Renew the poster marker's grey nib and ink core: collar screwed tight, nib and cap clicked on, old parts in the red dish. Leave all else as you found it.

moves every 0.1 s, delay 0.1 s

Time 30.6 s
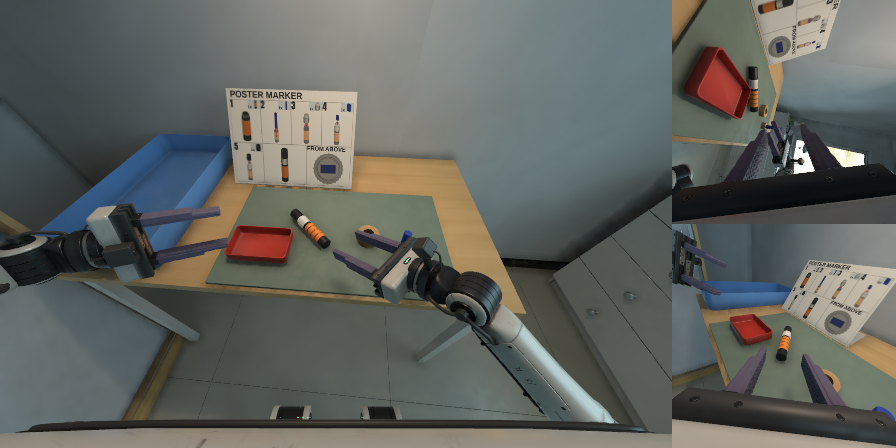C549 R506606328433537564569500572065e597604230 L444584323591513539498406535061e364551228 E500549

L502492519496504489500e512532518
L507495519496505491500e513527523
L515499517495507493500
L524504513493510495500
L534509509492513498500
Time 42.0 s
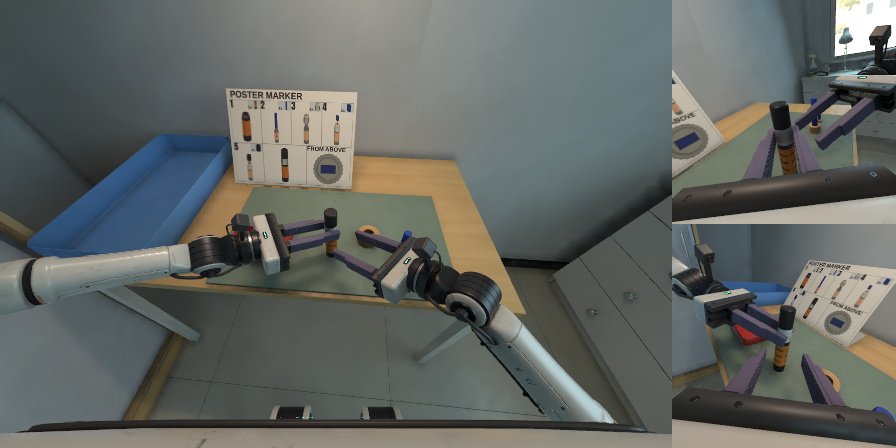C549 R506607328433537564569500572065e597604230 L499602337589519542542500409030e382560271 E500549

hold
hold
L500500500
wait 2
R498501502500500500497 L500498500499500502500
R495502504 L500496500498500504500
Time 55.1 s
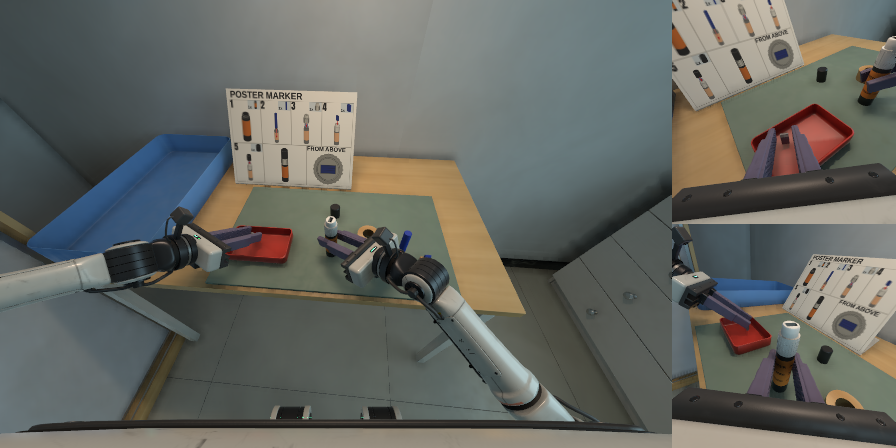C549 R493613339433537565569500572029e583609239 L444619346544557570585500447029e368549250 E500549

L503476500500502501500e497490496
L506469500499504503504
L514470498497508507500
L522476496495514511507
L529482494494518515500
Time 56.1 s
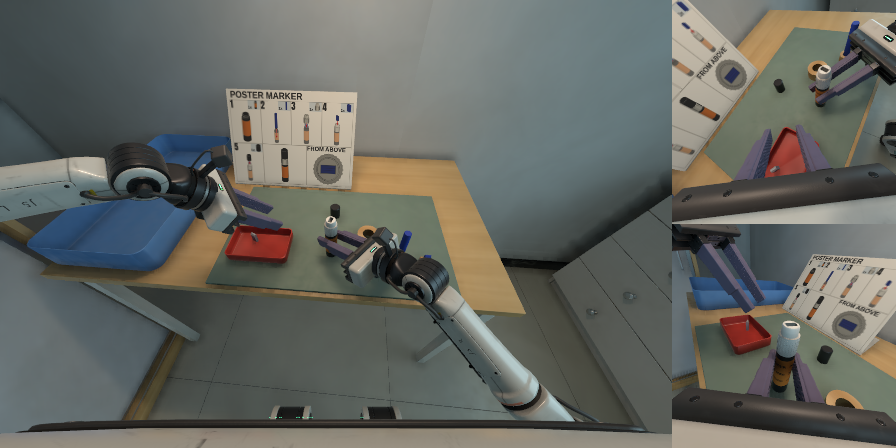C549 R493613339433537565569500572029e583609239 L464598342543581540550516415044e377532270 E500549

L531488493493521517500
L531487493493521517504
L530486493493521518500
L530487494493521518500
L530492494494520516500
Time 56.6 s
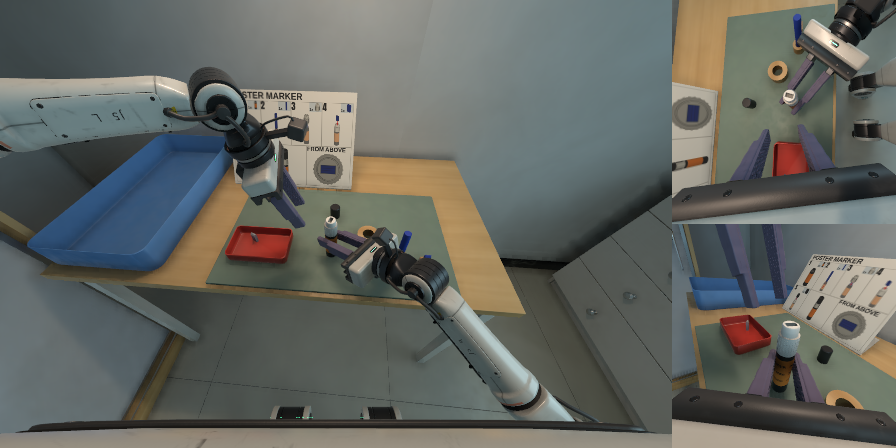C549 R493613339433537565569500572029e583609239 L481591338523596514506513401051e401521291 E500549

L529497495495518514500
L525505496496513511500
L520514498497508508497
L512522499499505504500
L505525500500502501495
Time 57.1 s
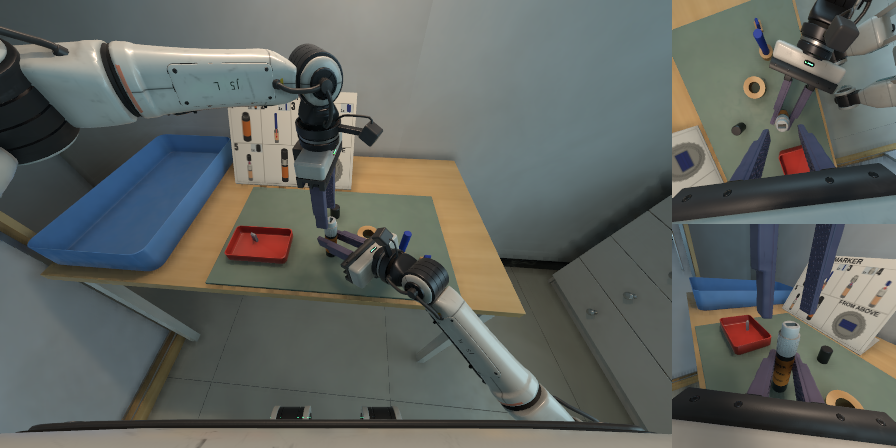C549 R493613339433537565569500572029e583609239 L495592335501600500476500403051e428519300 E500549

L501523500
L500518501
L500511501
L500505500500500500460
L500502500500500500460
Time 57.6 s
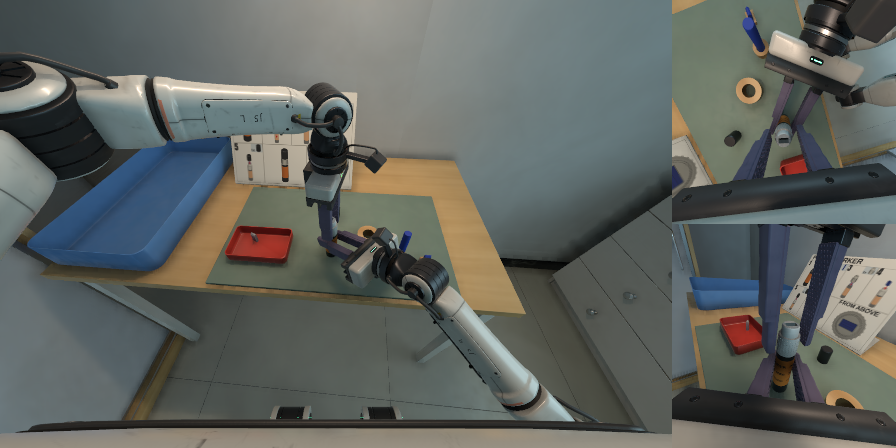C549 R493613339433537565569500572029e583609239 L497602335500600500474500403046e430524301 E500549

L500501500500500500470
hold
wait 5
L500501500500478500500e501495499
L500501500500457500500
L500501500500449500500
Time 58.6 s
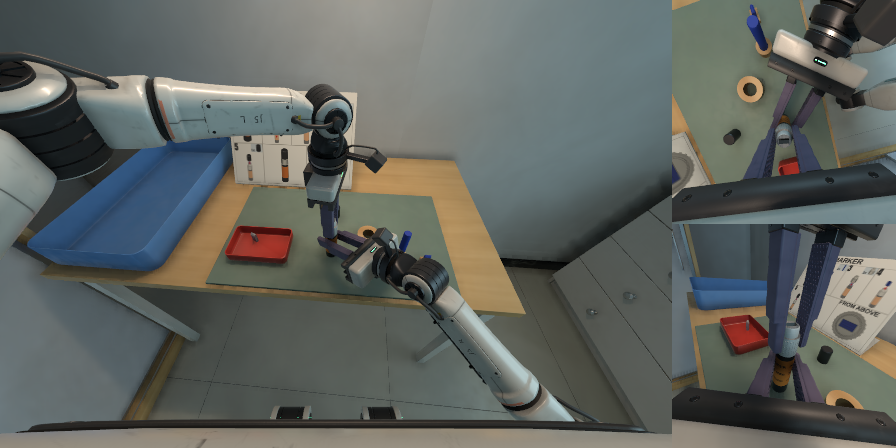C549 R493613339433537564569500572029e583609239 L497602335500600500486500401029e431523301 E500549

L500501500500448500500
L500501500500448500500
L500501500500448500500
L500501500499448500500e504492499
L500501500499449500500
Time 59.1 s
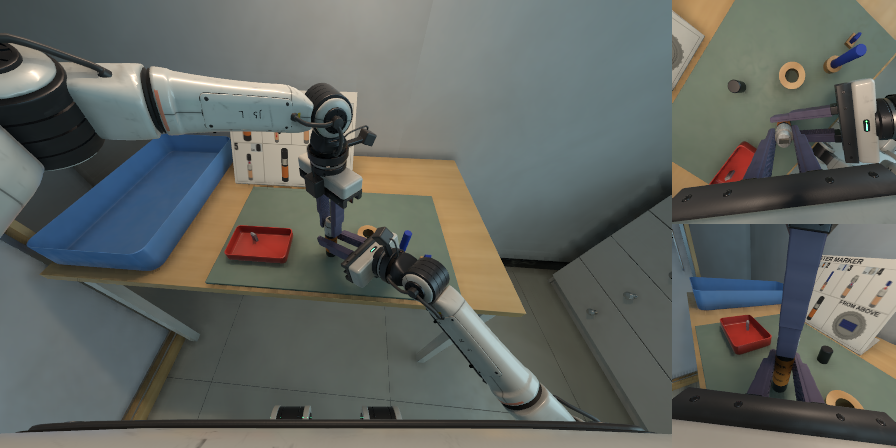C549 R493613339433537564569500572029e583609239 L497602335501600501574500433029e431520301 E500549

L500501500500449501500
L500501500500448501500
L499501500499448500500
L499501500499449500500
L499501500500449500500
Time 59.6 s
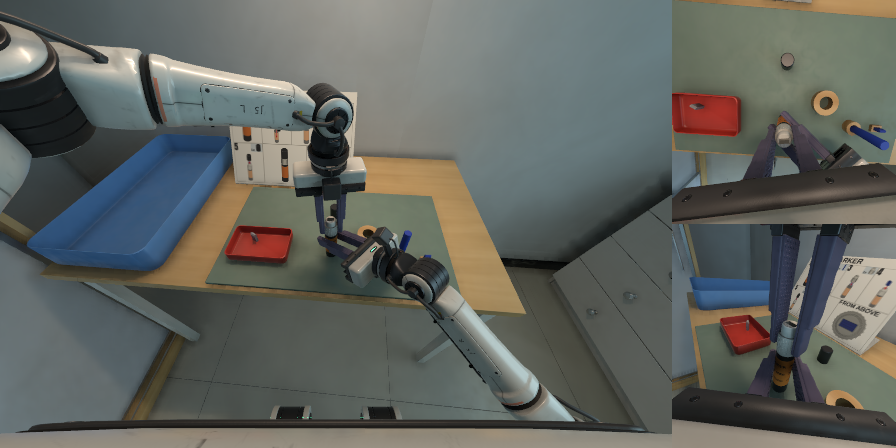C549 R493613339433537564569500572029e583609239 L497602335501600500597499523029e433516300 E500549

L500501500500448501500
L499501500499448501500e507491498
L499501500499448500500
L499501500499448500500
L499501500499452501500
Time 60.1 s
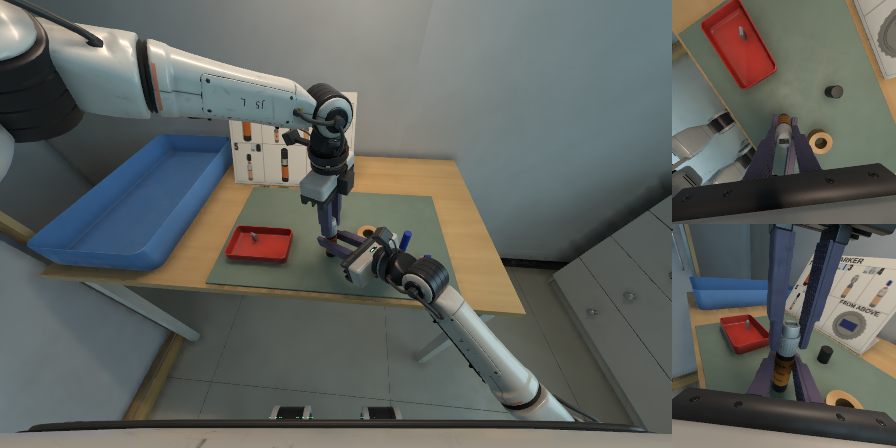C549 R493613339433537564569500572029e583609239 L497602335501600501535499594029e435512299 E500549

L499501500499470501500
hold
L499501500
hold
L499501500500500500512
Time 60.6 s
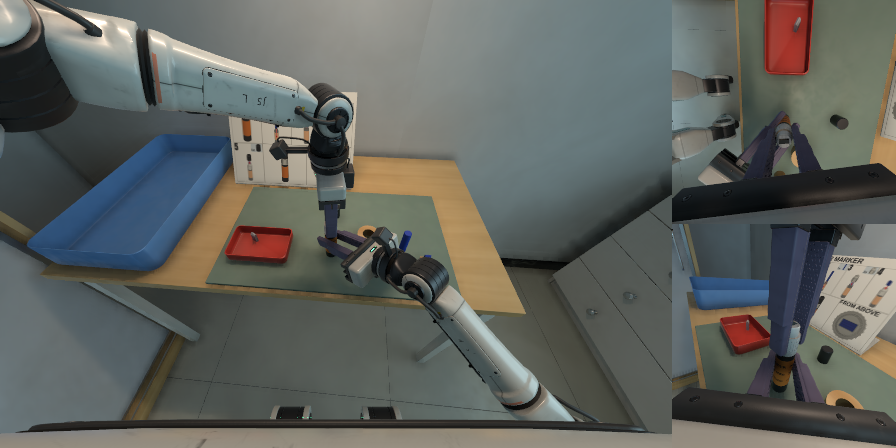C549 R493613339433537564569500572029e583609239 L497602335500600500490500600029e436509298 E500549

hold
hold
hold
L501500501499504500500
L501500500500523500500
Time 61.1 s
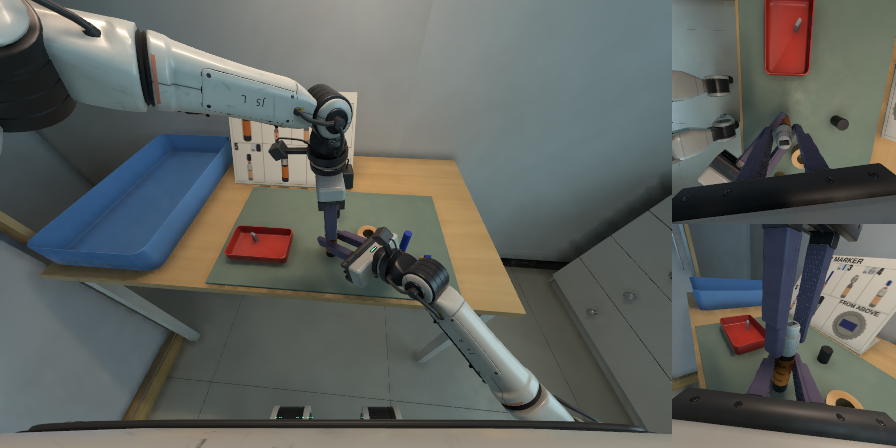C549 R493613339433537564569500572029e583609239 L496602335500600500491500600041e436509298 E500549

L501500500500543500500
L500500500500552500500
L500500501500554500500
L500500501500554500500
L500501500500554500500e497505501
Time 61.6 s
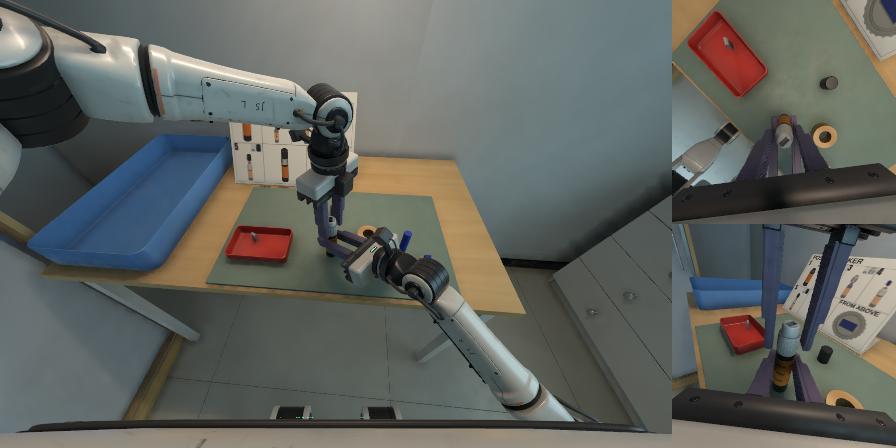C549 R493613339433537565569500572029e583609239 L497602335500600500568500574041e434514299 E500549

L500500500500554500500
L500500500500554500500
L500501500500554500500
L500500501500554500500
L500500500500554500500
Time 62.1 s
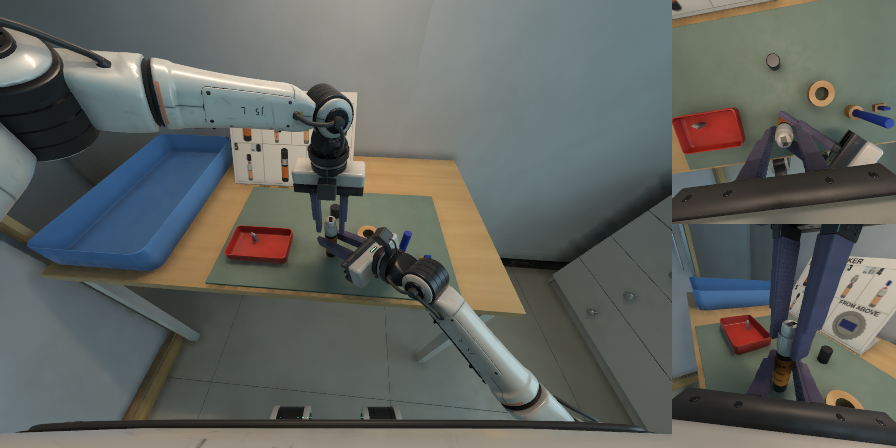C549 R493613339433537565569500572029e583609239 L497602335500600500598500481041e433517300 E500549

L500501500500554499500
L500501500500554499500
L500500501500554500500
L501500500500554500500
L500501500500554500500e499502500
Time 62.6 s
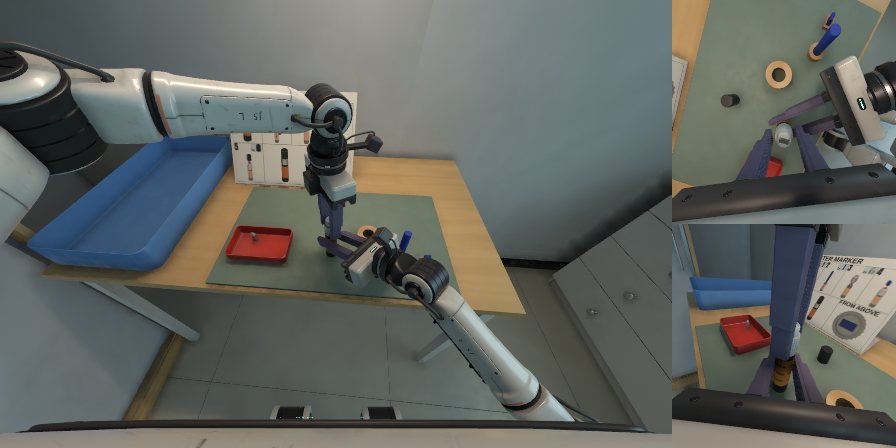C549 R493613339433537565569500572029e583609239 L497602335500600500535500406041e431522301 E500549

L499501500500554500500
L500500500500554500500
L500500500500554500500
L500500501500554500500
L500500500500554500500
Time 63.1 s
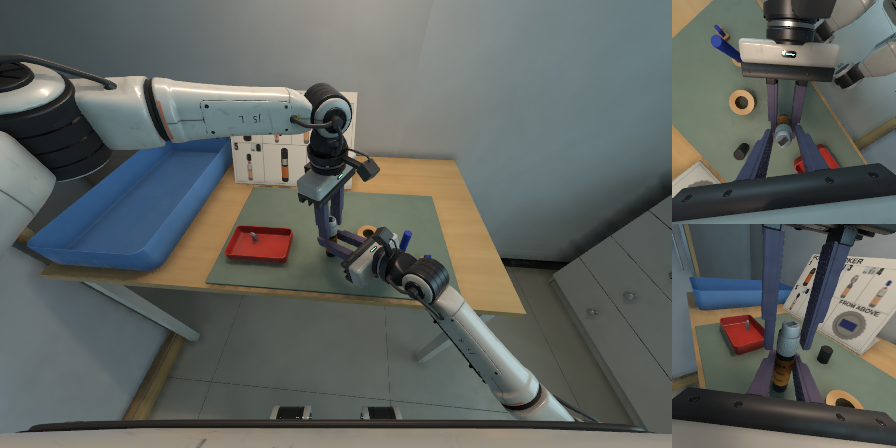C549 R493613339433537565569500572029e583609239 L497602335501600500439501421041e430524301 E500549

L501500500500553500500
L500500501500554500500
L500501500500554500500
L500501500500554500500e500500500
L500500500500550500500
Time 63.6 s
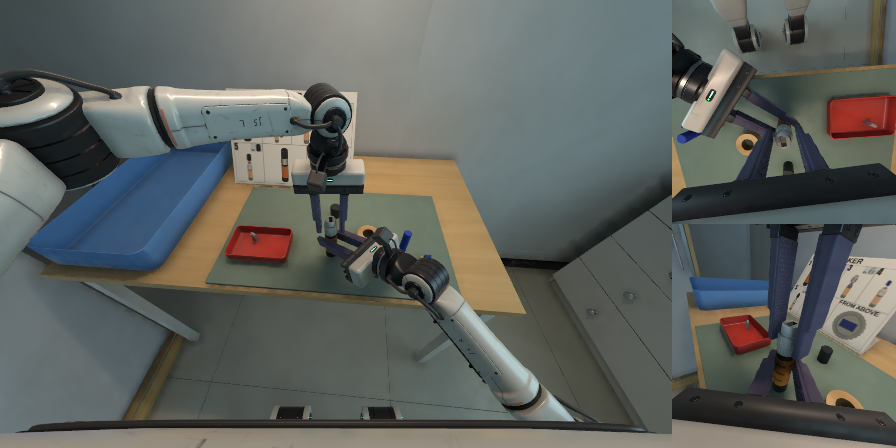C549 R493613339433537565569500572029e583609239 L497602335501600500401501511041e429527302 E500549

L500500501500531500500
L500501500500511500500
hold
L500500501501500500460
L500500501
